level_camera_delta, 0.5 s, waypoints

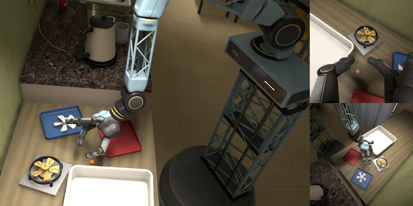R -106 1050 796, -57 75 -34, -57 -6 82, 37, tips 0 -32 176, 30 125 157, 0 28 179, -30 125 157. Camera 1974, 11 69 71, 99 -16 0

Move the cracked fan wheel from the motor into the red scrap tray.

R380499444495540503499t500500500i500500500m500500500r500500500
